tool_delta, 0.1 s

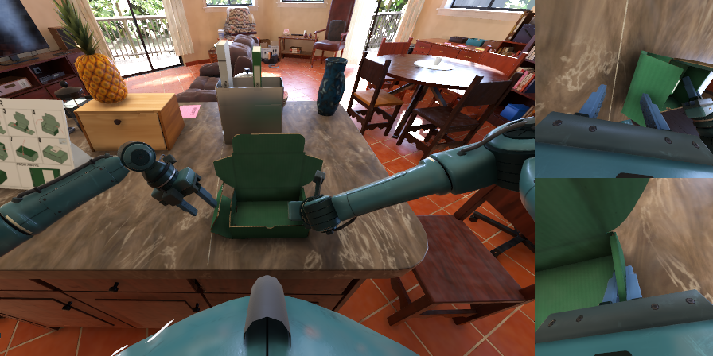R 109 485 382, -1 76 65, 100 -1 2, 9. L -180 440 352, 48 87 3, 87 -48 4, 60. Base. Head 0 43. Camera 511, 0 68 73, 100 0 0

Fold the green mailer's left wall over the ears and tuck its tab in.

R497501505499503500498 L500534507506499500501 B500500500 E501500
